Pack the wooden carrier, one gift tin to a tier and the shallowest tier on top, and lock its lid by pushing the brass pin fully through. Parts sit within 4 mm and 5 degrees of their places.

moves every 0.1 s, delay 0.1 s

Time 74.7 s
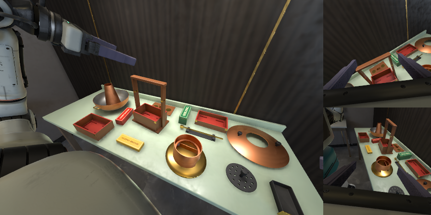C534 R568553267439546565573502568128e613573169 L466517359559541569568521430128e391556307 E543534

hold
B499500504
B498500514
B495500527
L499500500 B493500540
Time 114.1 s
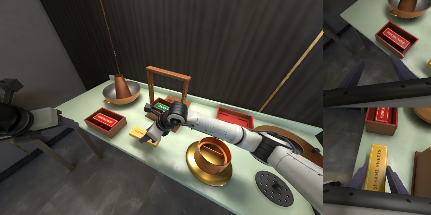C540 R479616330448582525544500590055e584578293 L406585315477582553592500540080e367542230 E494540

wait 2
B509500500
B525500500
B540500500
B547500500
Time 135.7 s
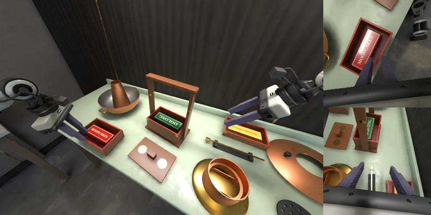C540 R573584332453582532556500583080e639539245 L412606323520598507507506400026e372546248 E494540

L499504499497518500500
L499504499497518500500
L500504499497518500500
L500504499498517500500
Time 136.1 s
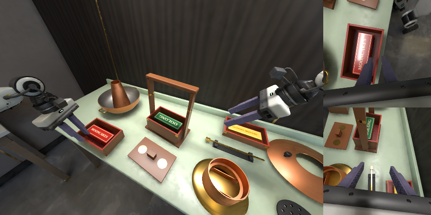C540 R573584332453582532556500583080e639539245 L412608322521598497479501402026e375547253 E494540

L499504499499517500500
L499504499499516501500
L499503500500511501500
L499501501500506500500
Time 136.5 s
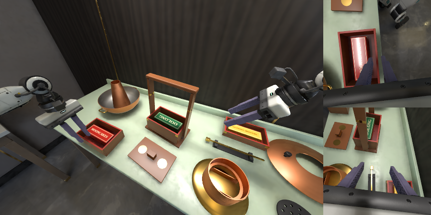C540 R573584332453582532556500583080e639539245 L412610322519598491457500410026e377548256 E494540

L499500500500503500500
L500500500
hold
hold
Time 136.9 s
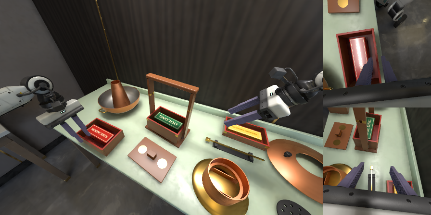C540 R573584332453582532556500583080e639539245 L412610322519598491455500410026e377548256 E494540

L501505500
L502512499
L504522499
L504528499
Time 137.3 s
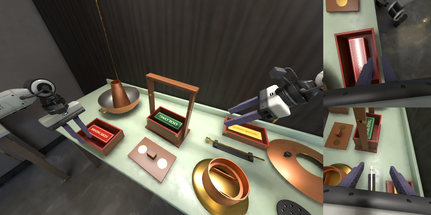C540 R573584332453582532556500583080e639539245 L413615322519598491456500410026e377550256 E494540

L503527498
L502521498
L502515499
L502510500
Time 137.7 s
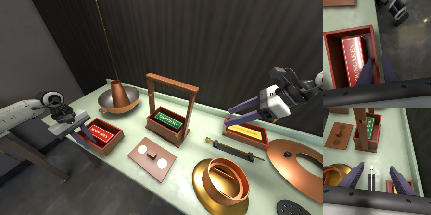C540 R573584332453582532556500583080e639539245 L414625321519598491456500410026e378554256 E494540

L501505500
hold
hold
L500500500500500500474
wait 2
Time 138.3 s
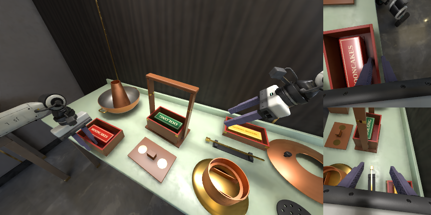C540 R573584332453582532556500583080e639539245 L414626321519598491456500410026e378554256 E494540

hold
hold
hold
L500499500
L500495500
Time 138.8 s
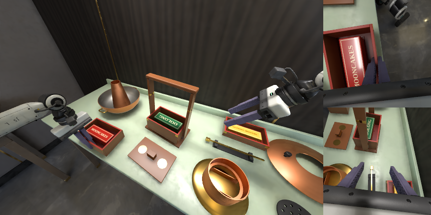C540 R573584332453582532556500583080e639539245 L414626321519598491456500410007e378554256 E494540

L500488500
L500476501
L501469502
L501472501
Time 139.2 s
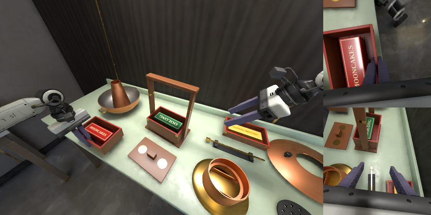C540 R573584332453582532556500583080e639539245 L414617321518598490456499410007e378551256 E494540

L500481501
L500490501
L500495500
hold
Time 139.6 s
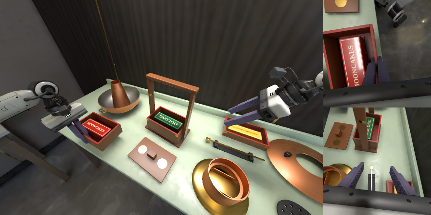C540 R573584332453582532556500583080e639539245 L414614320518598489456499410007e378550256 E494540

hold
L507496500502500499500
L516493498502501499500e500496501
L529488495502502499500e502496504
L541485492502503499500e505495509
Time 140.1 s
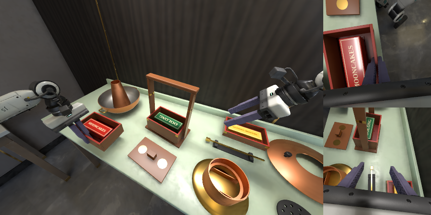C540 R573584332453582532556500583080e639539245 L419613320518598490455499411007e378549257 E494540

L548484491501503499500
L550482492501503499500
L551482495501503499500
L553483497501503498500
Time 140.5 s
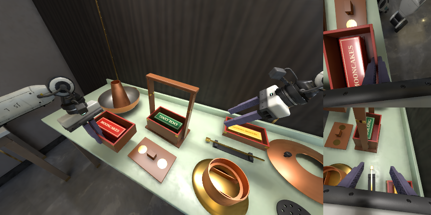C540 R573584332453582532556500583080e639539245 L440606316517598490451499413007e384548266 E494540

L553484497501503498500
L552484499502503499500
L553485501502503499500
L553488502501503498500
